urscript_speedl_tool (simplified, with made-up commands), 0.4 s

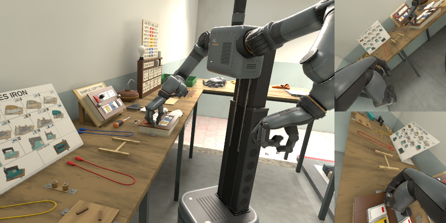R -44 396 1065, 1 100 0, -84 1 -54, 10, tips 17 31 123, 24 58 125, 6 58 124, -13 42 57. L 295 262 534, 0 100 0, 95 0 -32, 11, tips 17 -27 108, 26 -66 109, 6 -44 75, -13 -40 67. Base. Camera 463, 2 30 95, 100 -6 0

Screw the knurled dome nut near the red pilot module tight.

right: speedl(in_tool([-0.001, -0.001, -0.002, -0.01, 0.01, 1.65]), a=5)
right: rq_move(255)
right: set_thumb([0.000, 0.000, 0.000])
right: set_index([0.000, 0.000, 0.000])
right: set_middle([0.000, 0.000, 0.000])
right: set_ring([0.000, 0.000, 0.000])
left: speedl(in_tool([0.000, 0.000, 0.000, 0.00, 0.00, 0.00]), a=5)
left: rq_move(226)
left: set_thumb([0.000, 0.000, 0.000])
left: set_index([0.000, 0.000, 0.000])
left: set_middle([0.000, 0.000, 0.000])
left: set_ring([0.000, 0.000, 0.000])
set_base([0.000, 0.000, 0.000])
